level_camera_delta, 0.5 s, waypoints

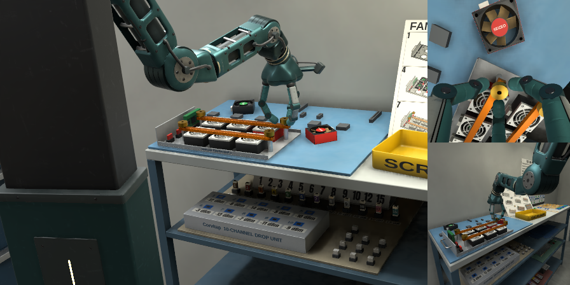R 126 493 1458, 0 100 0, -59 0 -81, 32, tips 0 -24 152, 21 12 152, -21 12 152. Base. Camera 1444, -4 35 94, 99 11 0

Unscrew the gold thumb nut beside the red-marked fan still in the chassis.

R501500499499496501475t500509500i493496500m507496500 B500500500
